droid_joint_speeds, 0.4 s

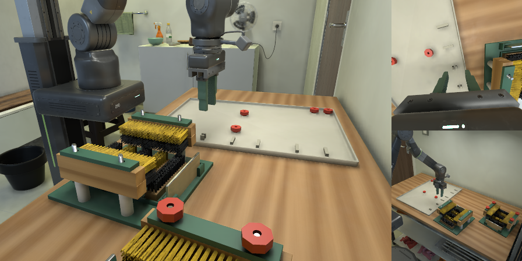R joints 15 43 89 2 48 -9, 515 -183 111, 0 3 -100, -13 -99 -2, 40. Torso joints 434. Base. Camera 693 -799 301, -30 88 -38, 95 32 -1

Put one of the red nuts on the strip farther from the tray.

[-0.36, 0.25, -0.10, -0.05, -0.17, 0.45, 0.63, 0.000, 0.000, 0.000, 0.000]
